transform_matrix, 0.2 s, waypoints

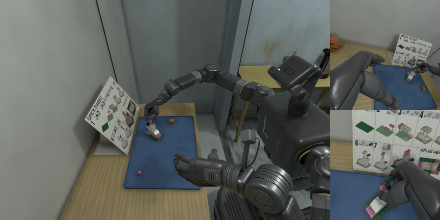R 654 -256 117, 17 47 -87, 94 -34 0, 3, tips 15 33 124, 16 58 125, 7 45 63, -10 43 56, -22 41 51. L 500 166 336, 0 -84 -54, -100 -3 4, 96, tips 15 12 123, 21 -106 124, 4 -106 125, -13 -107 122, -28 -104 102. Camera 597 504 789, -3 -78 -62, -99 8 -6
right matrix: 0.293 0.941 0.169 0.654 0.816 -0.338 0.470 -0.256 0.499 0.000 -0.867 0.117; gripper: 0.003; thumb: 0.015 0.033 0.124; index: 0.016 0.058 0.125; middle: 0.007 0.045 0.063; ring: -0.010 0.043 0.056; little: -0.022 0.041 0.051
left matrix: 0.044 -0.999 0.003 0.500 -0.536 -0.026 -0.844 0.166 0.843 0.036 -0.537 0.336; gripper: 0.096; thumb: 0.015 0.012 0.123; index: 0.021 -0.106 0.124; middle: 0.004 -0.106 0.125; ring: -0.013 -0.107 0.122; little: -0.028 -0.104 0.102

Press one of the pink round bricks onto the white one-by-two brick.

right matrix: 0.294 0.941 0.169 0.656 0.816 -0.339 0.468 -0.256 0.498 0.000 -0.867 0.117; gripper: 0.000; thumb: 0.016 0.049 0.118; index: 0.019 0.043 0.119; little: -0.021 0.041 0.051
left matrix: 0.044 -0.999 0.004 0.501 -0.536 -0.027 -0.844 0.166 0.843 0.035 -0.537 0.336
